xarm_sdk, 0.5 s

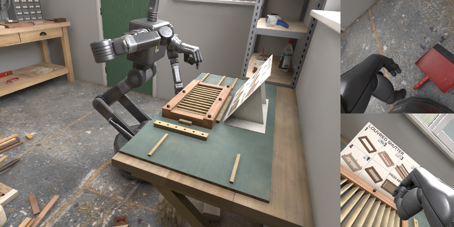R 427 -316 1004, 42 1 -91, 91 1 42, 0, tips 21 44 80, 17 48 125, 6 43 74, -10 40 66, -22 39 59. L 154 375 387, 4 -37 -93, 10 -92 38, 40, tips 15 -20 124, 23 -74 125, 6 -75 125, -10 -40 66, -21 -39 60. Base. Camera 666 -1428 1333, -28 84 -47, 94 34 5
right.set_servo_cartesian([426.8, -315.8, 1004.4, 155.0, -0.4, 90.9])
right.set_gripper_position(0)
right.move_thumb(21.0, 44.1, 80.2)
right.move_index(17.2, 47.9, 124.6)
right.move_middle(6.1, 43.3, 74.3)
right.move_ring(-10.3, 40.0, 65.8)
right.move_little(-22.0, 39.0, 59.4)
left.set_servo_cartesian([154.0, 375.0, 387.0, 157.9, 0.1, 6.1])
left.set_gripper_position(353)
left.move_thumb(14.9, -19.6, 124.2)
left.move_index(23.5, -74.3, 125.5)
left.move_middle(6.1, -74.8, 125.1)
left.move_ring(-9.9, -40.1, 66.2)
left.move_little(-21.3, -39.0, 59.8)
base.move(0.0, 0.0, 0.0)

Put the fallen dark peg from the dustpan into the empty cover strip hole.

right.set_servo_cartesian([427.6, -316.0, 1005.5, 155.0, -0.4, 90.9])
right.move_thumb(20.5, 44.3, 80.3)
right.move_index(17.0, 47.7, 124.7)
right.move_middle(6.1, 43.3, 74.2)
right.move_ring(-10.3, 40.0, 65.7)
right.move_little(-21.9, 39.0, 59.3)
left.set_servo_cartesian([153.4, 374.8, 340.6, 158.0, 0.7, 6.1])
left.set_gripper_position(352)
left.move_thumb(15.1, -19.5, 124.2)
left.move_middle(6.0, -74.8, 125.0)
left.move_ring(-9.8, -40.1, 66.7)
left.move_little(-20.6, -39.1, 59.8)
base.move(0.0, -0.1, 0.0)
